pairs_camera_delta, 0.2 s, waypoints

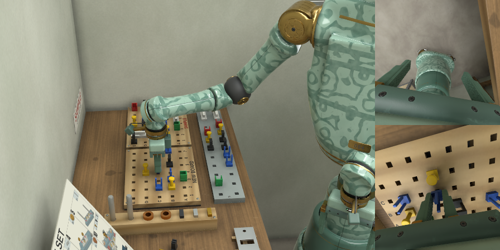R -97 134 1555, 0 85 52, -8 -52 85, 21. L 401 284 1216, 0 85 52, -85 -27 45, 110. Base. Camera 1774, 0 -85 -52

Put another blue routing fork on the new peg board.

R: position x=+0 y=+2 z=+1 grip=-21 | L: position x=+0 y=+0 z=+0 | base forward=+0 left=+0 turn_left=+0.0
